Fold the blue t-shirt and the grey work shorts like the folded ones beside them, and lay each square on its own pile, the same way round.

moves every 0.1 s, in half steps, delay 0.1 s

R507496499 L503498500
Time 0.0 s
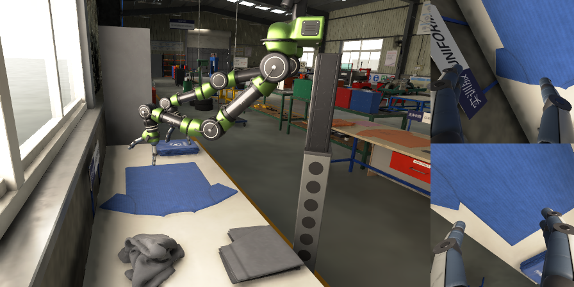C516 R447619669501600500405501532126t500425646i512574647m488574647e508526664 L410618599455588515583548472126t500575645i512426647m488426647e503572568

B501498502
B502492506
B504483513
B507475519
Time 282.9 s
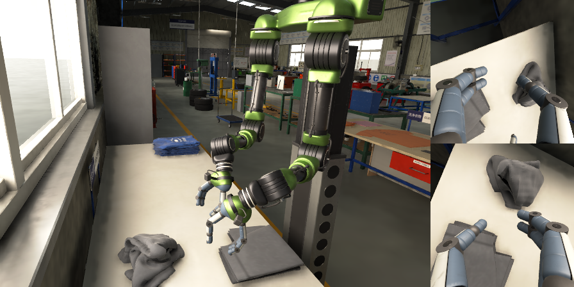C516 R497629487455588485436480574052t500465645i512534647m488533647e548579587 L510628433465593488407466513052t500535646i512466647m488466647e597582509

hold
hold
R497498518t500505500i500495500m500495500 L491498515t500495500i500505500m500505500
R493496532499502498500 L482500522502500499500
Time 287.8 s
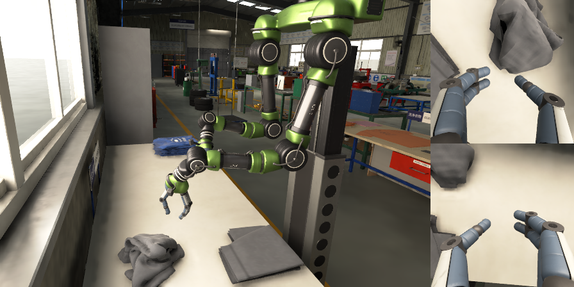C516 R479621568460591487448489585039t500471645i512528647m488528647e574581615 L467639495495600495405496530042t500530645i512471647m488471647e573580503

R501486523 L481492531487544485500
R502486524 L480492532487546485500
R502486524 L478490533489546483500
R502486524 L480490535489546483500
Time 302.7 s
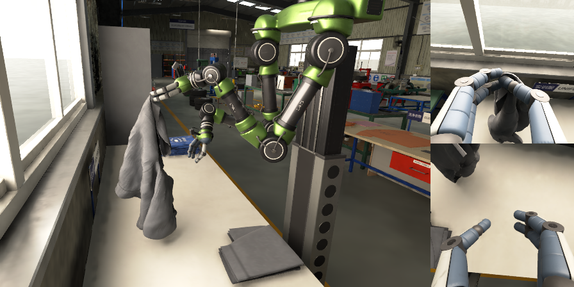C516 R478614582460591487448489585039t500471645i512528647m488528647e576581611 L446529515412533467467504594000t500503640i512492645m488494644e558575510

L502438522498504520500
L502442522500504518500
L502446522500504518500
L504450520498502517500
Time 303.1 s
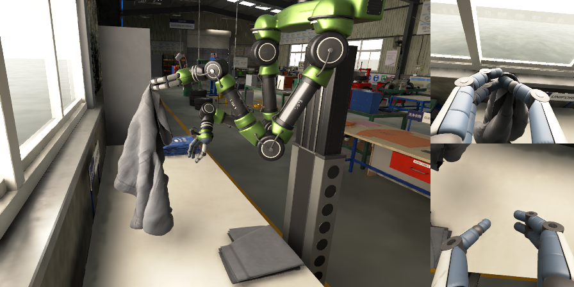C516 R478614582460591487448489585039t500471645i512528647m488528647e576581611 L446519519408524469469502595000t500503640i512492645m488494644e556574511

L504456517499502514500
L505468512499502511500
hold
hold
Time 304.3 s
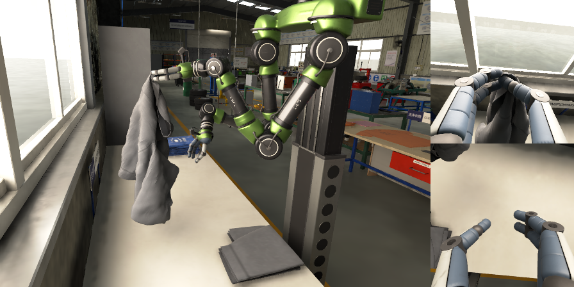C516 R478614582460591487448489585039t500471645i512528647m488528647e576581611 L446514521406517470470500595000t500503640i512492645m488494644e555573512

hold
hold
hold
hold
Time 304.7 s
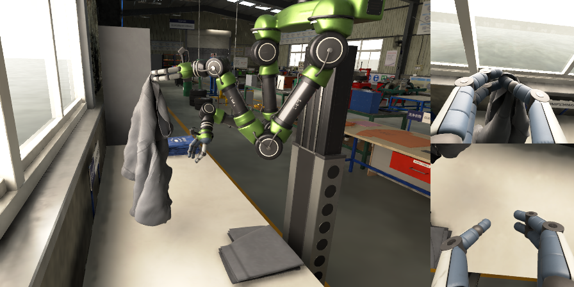C516 R478614582460591487448489585039t500471645i512528647m488528647e576581611 L446514521406517470470500595000t500503640i512492645m488494644e555573512

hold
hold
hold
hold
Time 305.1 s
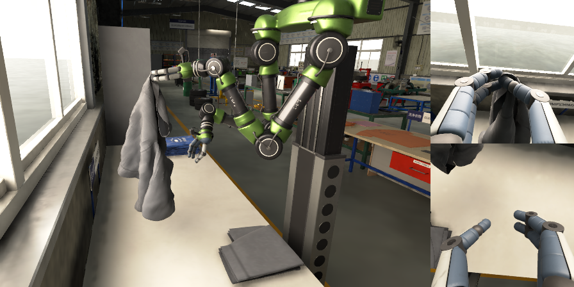C516 R478614582460591487448489585039t500471645i512528647m488528647e576581611 L446514521406517470470500595000t500503640i512492645m488494644e555573512

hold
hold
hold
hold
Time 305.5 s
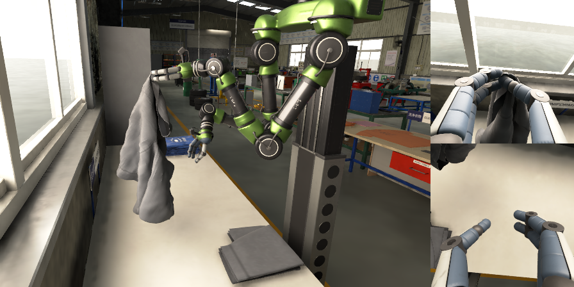C516 R478614582460591487448489585039t500471645i512528647m488528647e576581611 L446514521406517470470500595000t500503640i512492645m488494644e555573512

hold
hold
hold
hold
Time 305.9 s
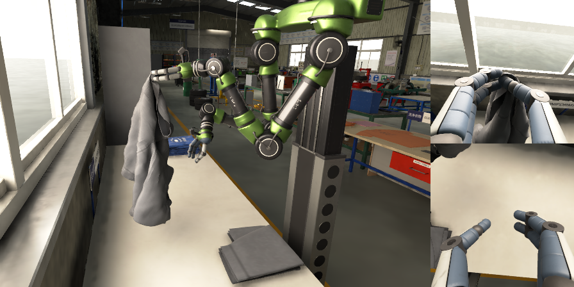C516 R478614582460591487448489585039t500471645i512528647m488528647e576581611 L446514521406517470470500595000t500503640i512492645m488494644e555573512

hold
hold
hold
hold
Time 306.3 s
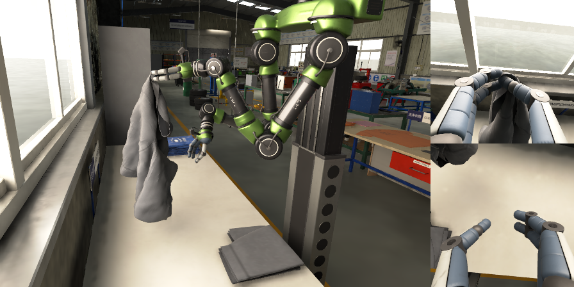C516 R478614582460591487448489585039t500471645i512528647m488528647e576581611 L446514521406517470470500595000t500503640i512492645m488494644e555573512

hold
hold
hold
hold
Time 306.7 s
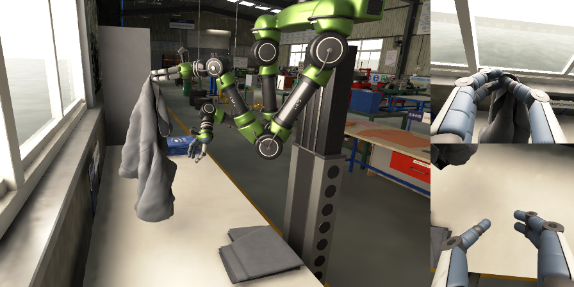C516 R478614582460591487448489585039t500471645i512528647m488528647e576581611 L446514521406517470470500595000t500503640i512492645m488494644e555573512

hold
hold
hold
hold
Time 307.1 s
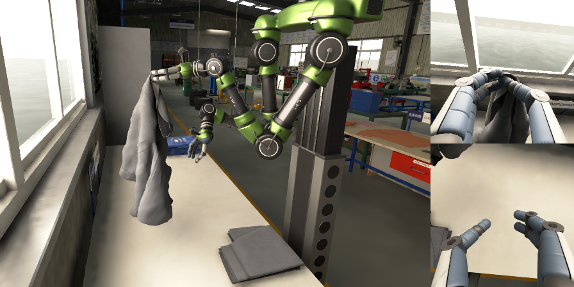C516 R478614582460591487448489585039t500471645i512528647m488528647e576581611 L446514521406517470470500595000t500503640i512492645m488494644e555573512

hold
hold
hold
B499497500
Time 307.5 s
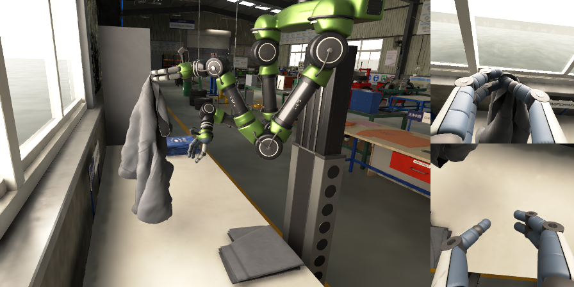C516 R478614582460591487448489585039t500471645i512528647m488528647e576581611 L446514521406517470470500595000t500503640i512492645m488494644e555573512

B497489499
B493478499
B490468499
B488459498
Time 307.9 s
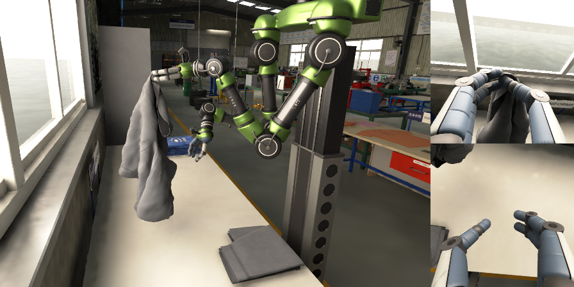C516 R478613587460591488448489585039t500471645i512528647m488528647e576581616 L446514525406517470470500595000t500503640i512492645m488494644e554573517

L502496519 B486451497
B483446497
B482442497
B482441497
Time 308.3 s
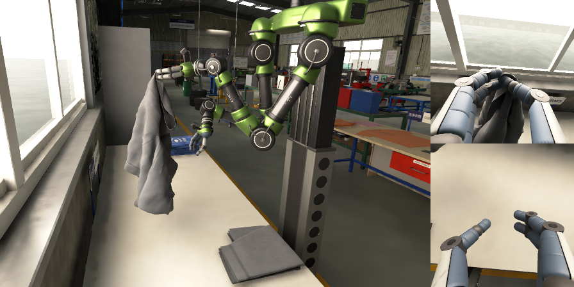C516 R477614616460591487449489585039t500471645i512528647m488528647e575581644 L444514556406517471471500596000t500503640i512492645m488494644e553573546

B482441497
B483443497
B484446497
B486451498
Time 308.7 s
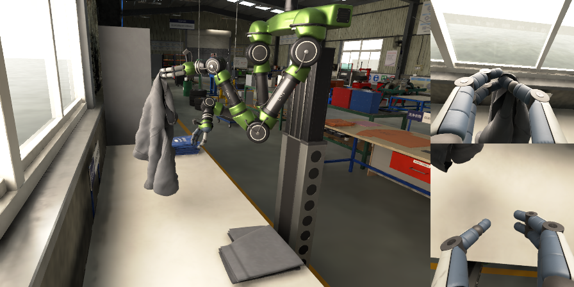C516 R477614643460591488450489586039t500471645i512528647m488528647e575581670 L443514583406517472472500596000t500503640i512492645m488494644e552573572

B488459498
B490467498
B493477499
B496487500
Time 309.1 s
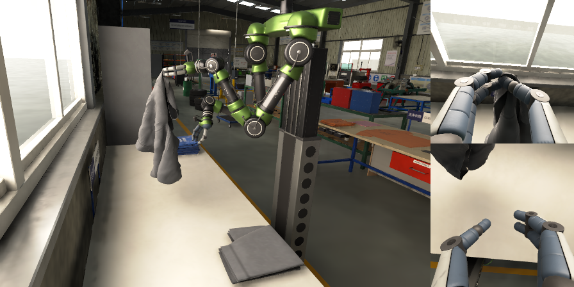C516 R476614660460591488450490586039t500471645i512528647m488528647e574581686 L442514600406517472472501596000t500503640i512492645m488494644e551573588

hold
hold
hold
hold
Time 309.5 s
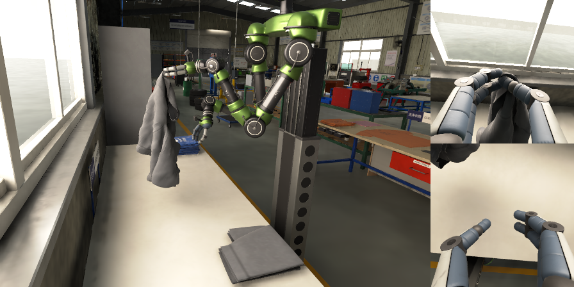C516 R477613660460591488450489586039t500471645i512528647m488528647e574581687 L443514599406517472472500596000t500503640i512492645m488494644e551573589

hold
hold
hold
hold
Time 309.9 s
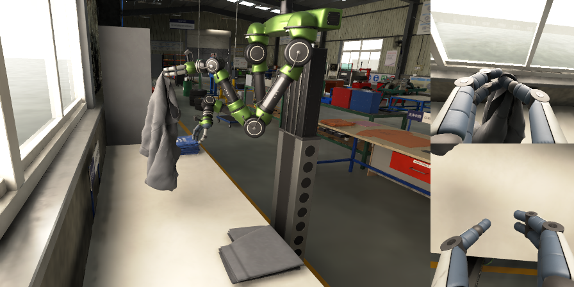C516 R477614661460591488450489586039t500471645i512528647m488528647e574581687 L443514601405517472472500596000t500503640i512492645m488494644e551573589

hold
hold
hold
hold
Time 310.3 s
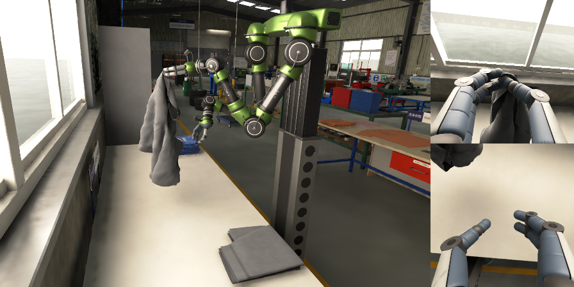C516 R477614660460591488450489586039t500471645i512528647m488528647e574581687 L443514600405517472472500596000t500503640i512492645m488494644e551573589

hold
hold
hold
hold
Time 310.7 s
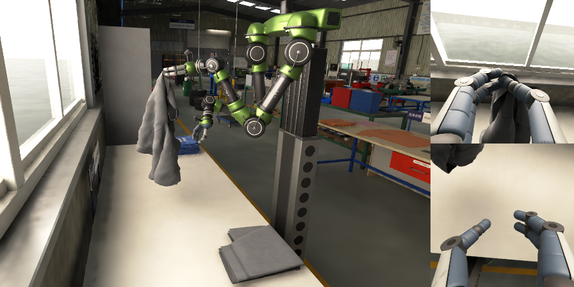C516 R477614660460591488450489586039t500471645i512528647m488528647e574581687 L443514600405517472472500596000t500503640i512492645m488494644e551573589

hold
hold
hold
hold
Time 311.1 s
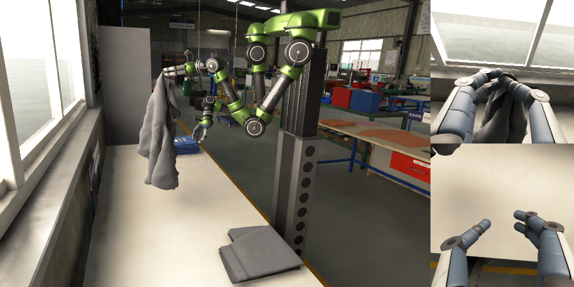C516 R477614660460591488450489586039t500471645i512528647m488528647e574581687 L443514600405517472472500596000t500503640i512492645m488494644e551573589

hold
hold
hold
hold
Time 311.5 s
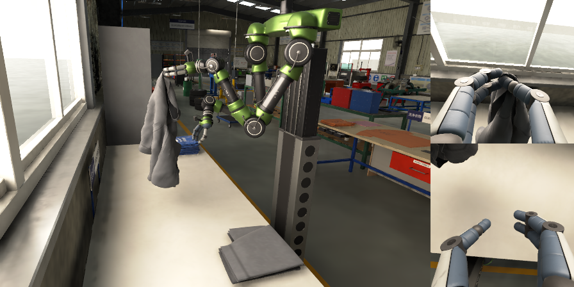C516 R477614660460591488450489586039t500471645i512528647m488528647e574581687 L443514600405517472472500596000t500503640i512492645m488494644e551573589

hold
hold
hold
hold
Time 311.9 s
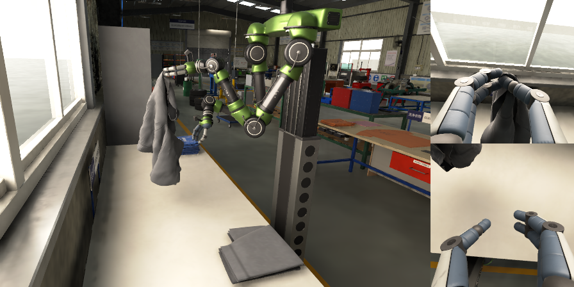C516 R477614660460591488450489586039t500471645i512528647m488528647e574581687 L443514600405517472472500596000t500503640i512492645m488494644e551573589

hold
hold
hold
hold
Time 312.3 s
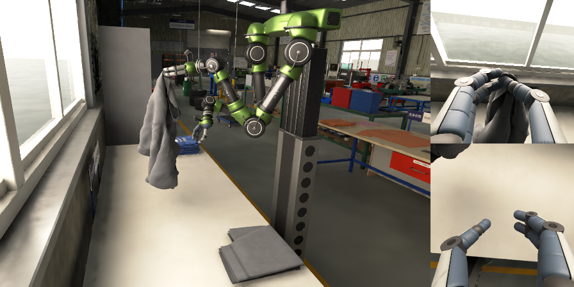C516 R477614660460591488450489586039t500471645i512528647m488528647e574581687 L443514600405517472472500596000t500503640i512492645m488494644e551573589

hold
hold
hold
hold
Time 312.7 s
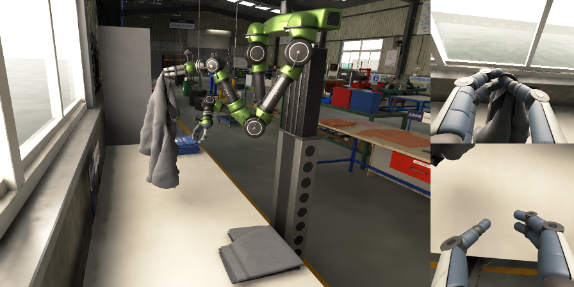C516 R477614660460591488450489586039t500471645i512528647m488528647e574581687 L443514600405517472472500596000t500503640i512492645m488494644e551573589

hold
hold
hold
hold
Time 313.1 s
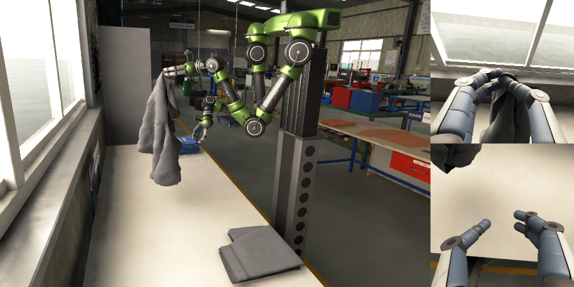C516 R477614660460591488450489586039t500471645i512528647m488528647e574581687 L443514600405517472472500596000t500503640i512492645m488494644e551573589

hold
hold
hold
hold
